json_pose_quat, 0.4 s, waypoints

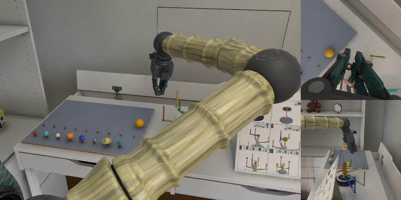R 836 -343 190, 33 12 -94, 34 -94 0, 14. Camera -195 -419 669, 88 10 -46, 11 -99 0
{"arm": {"position": [0.836, -0.343, 0.190], "rotation": [0.031, -0.970, -0.170, -0.174], "gripper": 0.014}}

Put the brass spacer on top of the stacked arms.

{"arm": {"position": [0.778, -0.468, 0.215], "rotation": [0.029, -0.970, -0.170, -0.170], "gripper": 0.000}}
